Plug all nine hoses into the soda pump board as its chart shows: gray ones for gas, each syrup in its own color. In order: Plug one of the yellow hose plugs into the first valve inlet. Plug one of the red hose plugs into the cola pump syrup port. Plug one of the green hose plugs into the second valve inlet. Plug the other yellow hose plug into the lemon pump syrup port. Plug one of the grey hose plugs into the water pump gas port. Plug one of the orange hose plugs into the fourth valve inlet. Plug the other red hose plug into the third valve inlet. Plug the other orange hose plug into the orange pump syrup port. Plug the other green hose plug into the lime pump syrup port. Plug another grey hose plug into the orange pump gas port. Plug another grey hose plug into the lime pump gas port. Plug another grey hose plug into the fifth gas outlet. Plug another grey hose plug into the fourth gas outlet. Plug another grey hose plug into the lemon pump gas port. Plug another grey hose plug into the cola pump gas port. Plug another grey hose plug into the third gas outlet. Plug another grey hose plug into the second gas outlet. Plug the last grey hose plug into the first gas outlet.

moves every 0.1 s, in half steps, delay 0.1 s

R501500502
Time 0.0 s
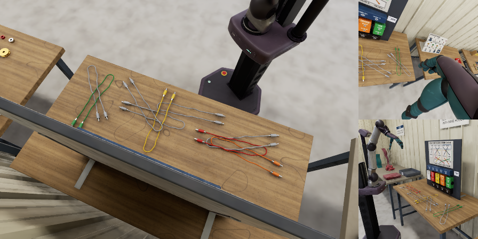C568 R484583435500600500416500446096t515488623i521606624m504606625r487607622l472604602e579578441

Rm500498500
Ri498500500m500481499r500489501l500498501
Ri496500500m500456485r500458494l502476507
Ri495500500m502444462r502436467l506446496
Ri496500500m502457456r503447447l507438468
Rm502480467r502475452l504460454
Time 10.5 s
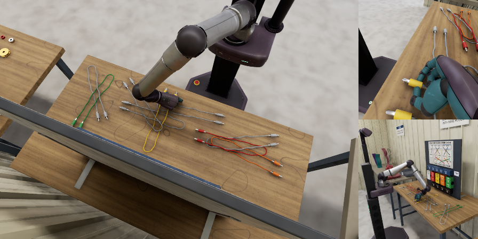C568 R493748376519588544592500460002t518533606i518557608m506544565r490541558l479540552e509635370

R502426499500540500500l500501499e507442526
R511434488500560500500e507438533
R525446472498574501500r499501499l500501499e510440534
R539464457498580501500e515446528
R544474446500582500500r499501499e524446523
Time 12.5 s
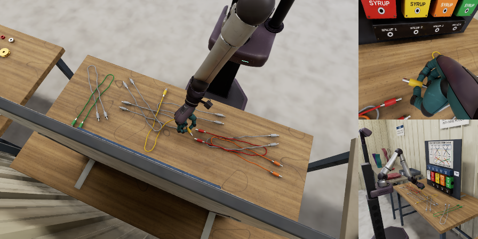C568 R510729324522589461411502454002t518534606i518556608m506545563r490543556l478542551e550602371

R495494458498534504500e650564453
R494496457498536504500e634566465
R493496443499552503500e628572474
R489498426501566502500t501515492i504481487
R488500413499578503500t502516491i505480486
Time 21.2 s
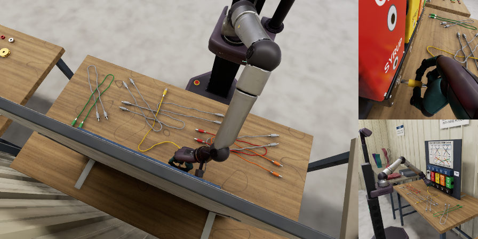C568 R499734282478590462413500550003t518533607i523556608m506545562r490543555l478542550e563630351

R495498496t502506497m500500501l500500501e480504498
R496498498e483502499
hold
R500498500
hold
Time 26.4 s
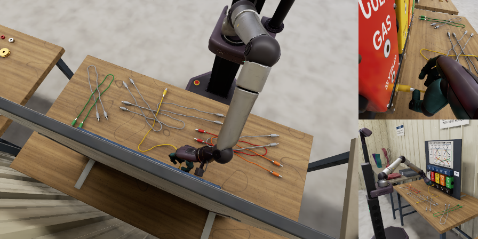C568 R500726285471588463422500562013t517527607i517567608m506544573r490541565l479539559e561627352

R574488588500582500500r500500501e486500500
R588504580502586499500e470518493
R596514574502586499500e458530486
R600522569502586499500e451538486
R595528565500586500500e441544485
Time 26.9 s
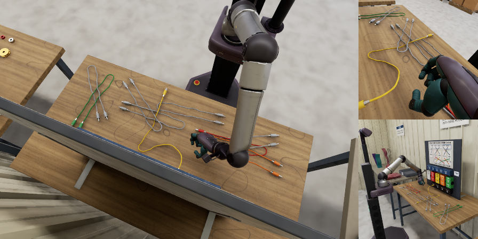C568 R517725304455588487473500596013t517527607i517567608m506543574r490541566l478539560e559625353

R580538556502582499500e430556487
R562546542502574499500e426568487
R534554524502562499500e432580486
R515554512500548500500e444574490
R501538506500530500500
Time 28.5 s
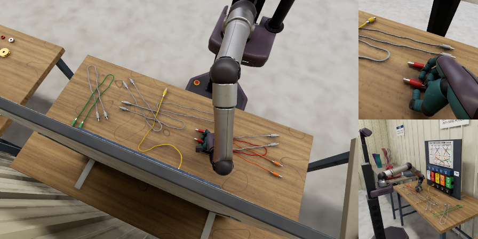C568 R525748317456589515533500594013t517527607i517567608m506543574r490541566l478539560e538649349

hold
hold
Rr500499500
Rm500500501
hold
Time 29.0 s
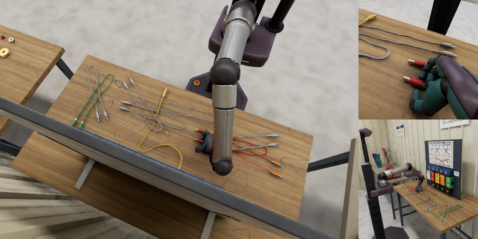C568 R525749317456589515533500595013t517527607i517567608m506543574r490541566l478539560e538650349

Rt501505500i501495500
hold
Rt500504500
Rt500502500i500495500
Ri499500500
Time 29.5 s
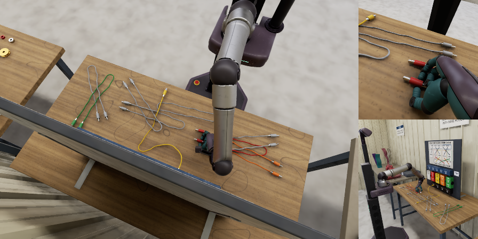C568 R525749317456589515532500595006t518532607i518563608m506543574r490540566l478539560e538650349

Rt500501500i500501500
Rt500503500
Rt500503500
Rt500504500
Rt500501499i500497499m499500500
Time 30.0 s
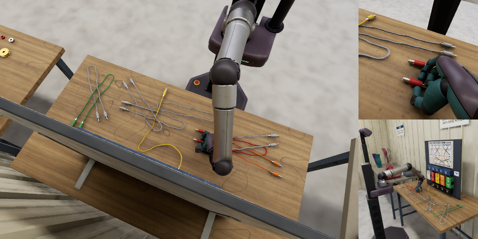C568 R525749317456589515532500595004t518534607i518563608m506543574r490540566l478539560e538650349

Rt501505496i501493497m500500498r500500497l501500498
Rt501508494i502489495m500500497
Rt501509494m500500497r500500497l501500497
R499500503m500500497r500500497l501500497
Ri501491496m500500497r500500497
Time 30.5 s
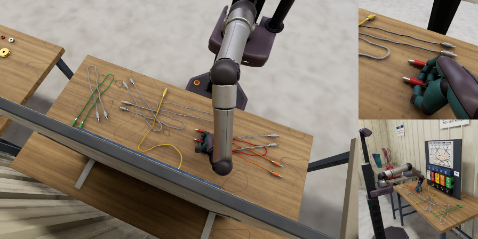C568 R525750317456589515532500595001t518536605i519560607m506544571r490540564l479539557e538650349

Rt501508497m500500497r500500497l500500498
Rt500505498i500494497m500500497r500500497l500500498
Rt500503499i501496499m500500497l500500498
Rm500500497r500501497l500501498
Rt500504499m500500497l500501498
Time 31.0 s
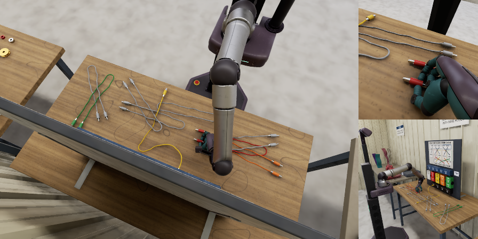C568 R525750317456589515533500595001t518535605i518560607m506544566r490540560l479539554e538650349

Rm500501498
Rm500501498r500501498l500501499
R499494503t501506497i501494497m500501499
R499476503t501509496i501491496r499501499l500501499
R499454503500494500500r499502499
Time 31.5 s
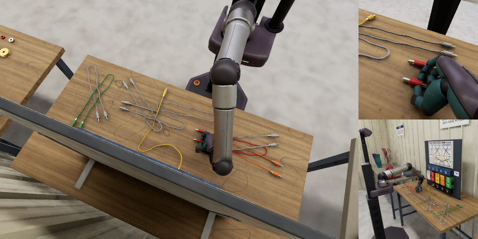C568 R525750317456589515533500595002t518535606i519560608m506545563r490541557l478541552e538650349

R498430504500476500500t501509496
R498418504500456500500
R497414502499438498500
R493418497499428498500
R483426487500422500500
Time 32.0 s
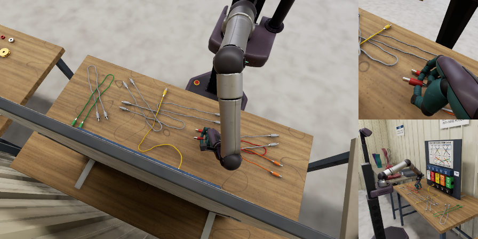C568 R525735316454589505510500599002t518535606i518560608m506545563r490543556l478542551e539635353

R473434477500420500500
R463440467500420500500e512430538
R456444459500420500500
R452448454500420500500t501510495i502491495
R451450453500420500500t501512494i502489494
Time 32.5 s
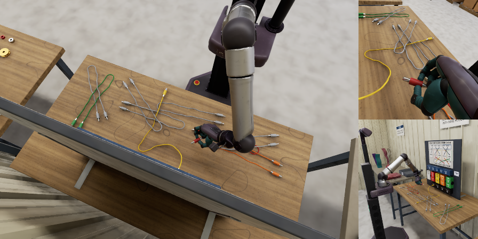C568 R519721309461589477451501587002t518535606i518560608m506545563r490543556l478542551e542617361

R448452447500422500500t502514493i503487493
R447458441500426500500t502516491i503485491
R448478429500442500500t502518490i503483490
R451498422498460501500t503520488i501482488
R460514426497480499500
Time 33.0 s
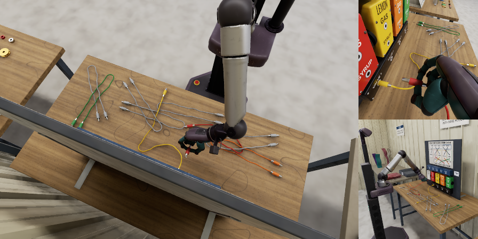C568 R508712296480589460411500546001t518536606i520559607m506545563r490543556l478542551e537608371

R471518443497492499500
R484512467
hold
Rt502517490i503484490
Rt502512493i503488493m500501499r500501499l500501499
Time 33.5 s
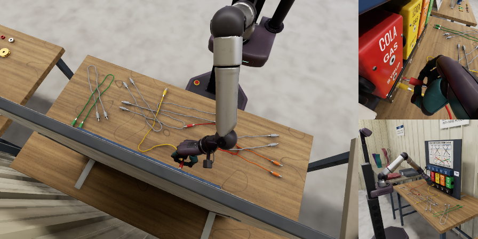C568 R503714284484589458407501538001t518536606i518559607m506545563r490543556l478542551e534614366

Rt501508496i501492496
hold
hold
hold
hold
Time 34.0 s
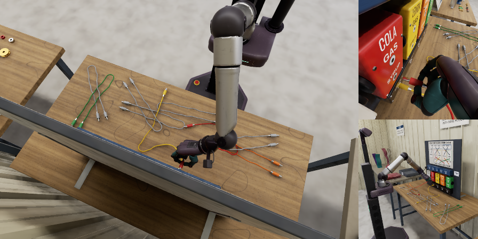C568 R503714284483589458407501538002t518536606i518560607m506546562r490544555l478543550e534614366

hold
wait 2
R501498494504502500500
R501496487506502499500
R499496484510502496500
R496496486508502497500
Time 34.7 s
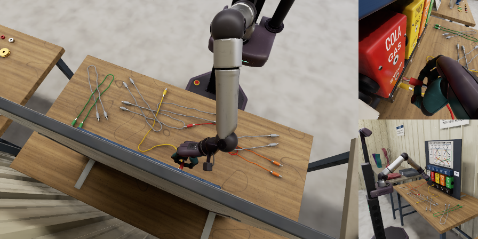C568 R503714282484590460408500539002t518536606i518560607m506546562r490544555l478543550e534616365

R494496490506502499500
R495498489
R495498492
R496498493
hold
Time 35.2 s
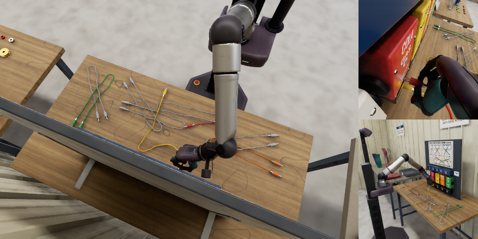C568 R502714280484592464408500540002t517536606i518560607m506546562r490544555l478543550e534619363

Rt502511494i502490495m500499501r500500501l501499501
Rt503513493i503488494
Rt503515491i503486492
Rt503517490i503484490
Rt503519489i501482489
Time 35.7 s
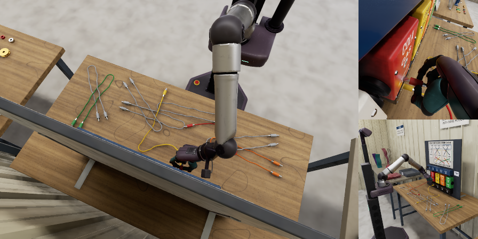C568 R502714279484592463408500540001t518536605i521560608m506545563r490544556l478542551e534619363

Rt502514492i501486492m500500499r500500499l500500499
Rt502510495i501490495m500501499l500501499
Rt502508496i501492496
hold
R498498501t502509496
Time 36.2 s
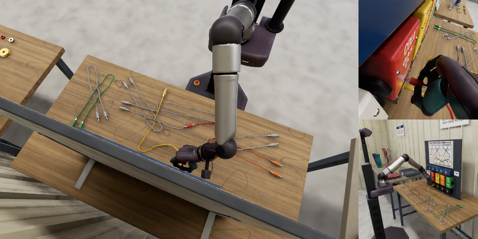C568 R502714279484592463408500539002t518536605i518560607m506546562r490543555l478542550e534619363

R497498499
hold
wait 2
R497498499
R498498497
R498498497496500500500t502510495i501491495m500499501l500499501
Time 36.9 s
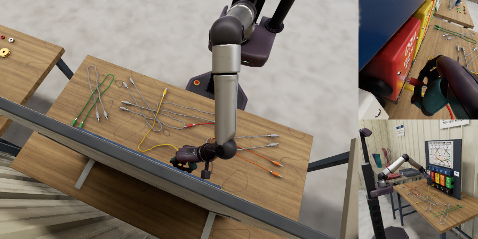C568 R502714279484592463408500539002t518536605i518560607m506546562r490543555l478543550e534619363

R497496495492500503500t503512494i502489494
R496496493490500504500t503514493i503487493
R497494488489500505500t503516491i503485491
R496496486t503518490i503483490
R497494483t503520488i501481487
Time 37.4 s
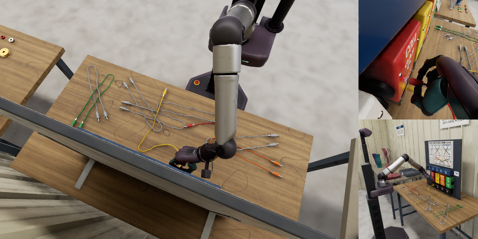C568 R501714277482590459408500540001t518536605i521560608m506545563r490543555l478542551e534619363

R496494482i502481488
R494494483
R495496484t505519489
hold
R498494489
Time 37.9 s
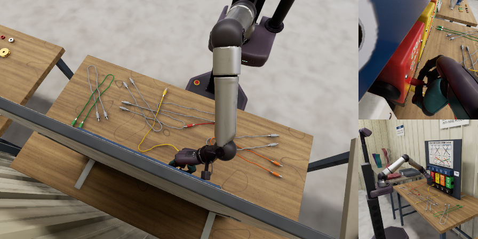C568 R501714275482589458408500540001t516537605i519560607m506545563r490543555l478542551e535621362

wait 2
R498496497
R499498506
R500498507
R501498509
hold
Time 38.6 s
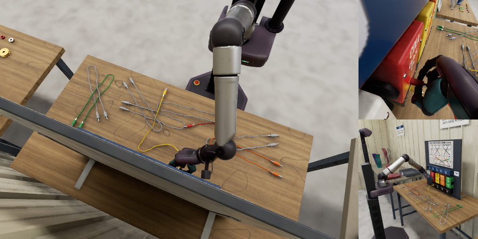C568 R501714275482588457408500540001t517537605i519560608m506545563r490543555l478542551e535620362

Rt502517489i502483489
Rt501513492i501486492m500501499l501501499
Rt501509495i501490495
Rt501511494i500488493
Rt501514492i498486491
Rt501511494i500488493
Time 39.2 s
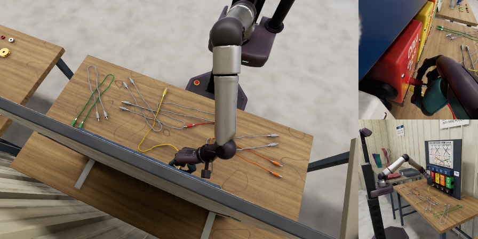C568 R501714276482589457408500540002t518536605i520560608m506546562r490543555l478542550e535620362

Rt501504498i502495498
Rt501499500i503501501
Rt501496501i503503500
Rt500495501i501505500
Rt499493500i499506499m500499505r500498504l500499501
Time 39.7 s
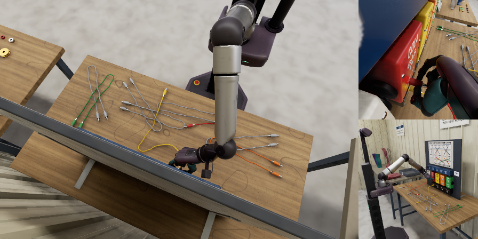C568 R501714276482589457408500539005t518534606i521562609m506546562r490543555l478543550e535620363

Ri498505500m500498507r500496505l500499504
Ri498502500m500500507r500499505l501497507
R500496504i498500500m500500506r500499503l500498504
R504476514i498499500m500500505r500500502l500499502
R509454530m500499504r500500502l501499503
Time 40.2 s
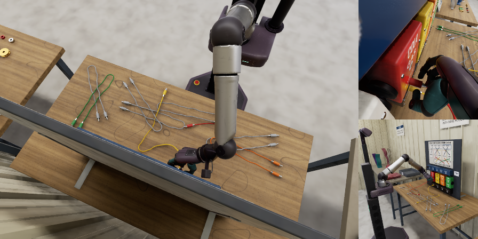C568 R501714276482589457408500539014t517527606i519567608m506545569r490541561l478540556e535619363

R519442557m500499503r500500502
R520448582r500500502
R488468595500498500500r500500502l500500502
R445488593r500500502
R403508579r500500502
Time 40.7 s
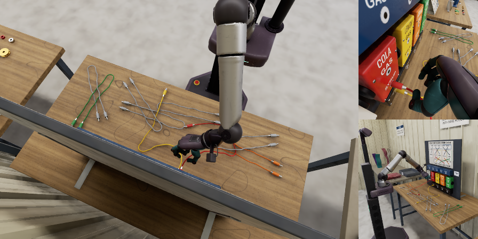C568 R503704289482588457408500539013t517527606i517566608m506543574r490541564l479539559e535606373

R385518565
R379524555
R376524551
R376524551
R376524551
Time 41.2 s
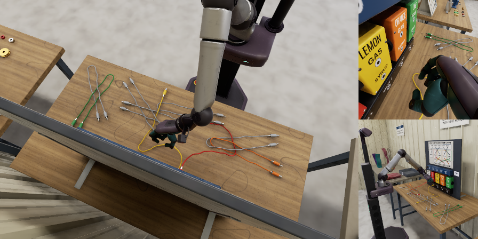C568 R479708303482589457408500539013t517527606i517567608m506543574r490540566l479539560e526604381

R376522551
R376522551
R376524551e453526515
R376524551498498501500
R378524550
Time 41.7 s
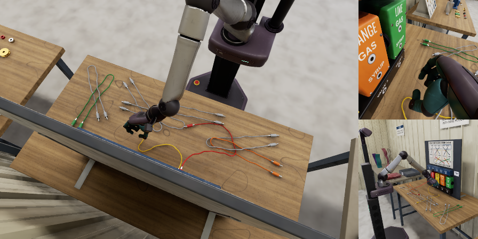C568 R451713314482589457408500539013t517527606i517567608m506543574r490540566l479539560e515609386

R376522551
R376522551
R376524551
R378524550
R378522550
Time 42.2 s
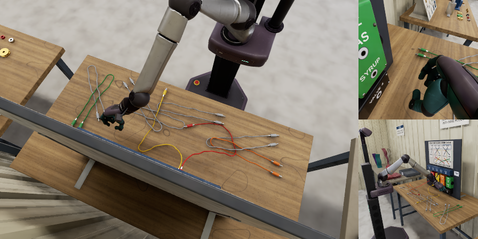C568 R423719325483588457407500538013t517527606i517567608m506543574r490540566l479539560e502618391

R378522550
R378522550
R377524549
R382526548
R394536543499498503500
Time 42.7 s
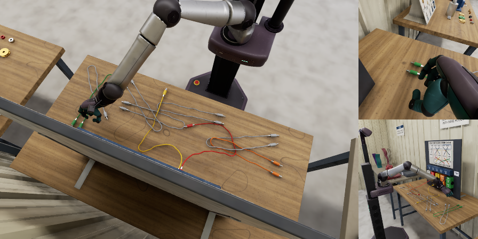C568 R395725336483588457407500538013t517527606i517567608m506543574r490540566l479539560e488635401

R415546537
R448556523
R479556511
R498538501
hold
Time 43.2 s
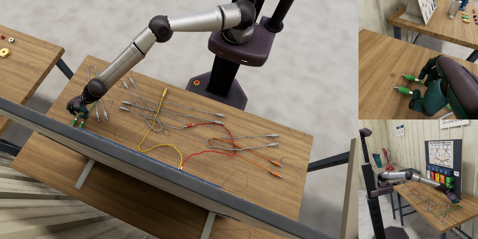C568 R378736343483588456407500537013t517527606i517567608m506543574r490541566l479539560e482658404

R503502501
hold
hold
hold
hold
R504496500
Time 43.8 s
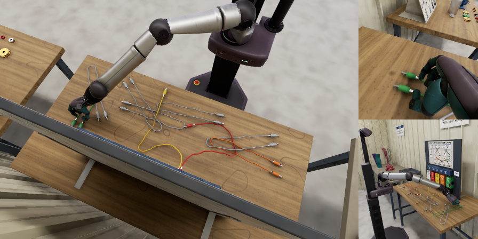C568 R378738343482588456407500537013t517527606i517567608m506543574r490540566l479539560e482660404

R506496499
hold
hold
hold
R501510487499494498500
R498522475499486498500
